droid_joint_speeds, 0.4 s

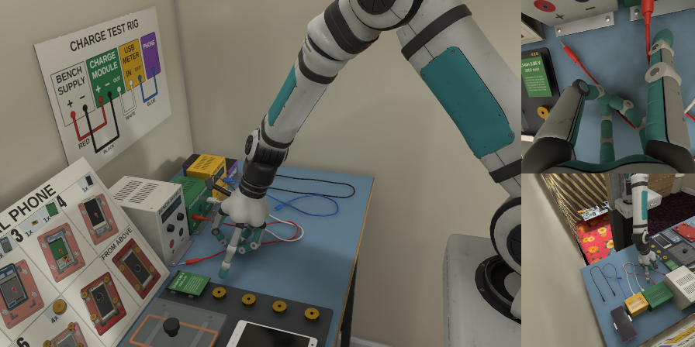R joints 27 36 110 40 27 90, 608 -182 18, 30 16 -94, -83 -45 -34, 0, tips 0 -6 134, 95 -31 143, 6 4 136, -6 3 136, -89 -29 145. Torso joints 647. Base. Camera 272 520 647, 30 -81 -50, -94 -33 -4

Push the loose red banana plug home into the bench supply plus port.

[0.04, -0.10, 0.07, -0.05, 0.03, 0.03, 1.00, 0.000, 0.000, 0.000, 0.000, 0.000, 0.000, 0.000, 0.000, 0.000, 0.000, 0.000, 0.000, 0.000, 0.000, 0.000, 0.000, 0.000, 0.000, 0.000]
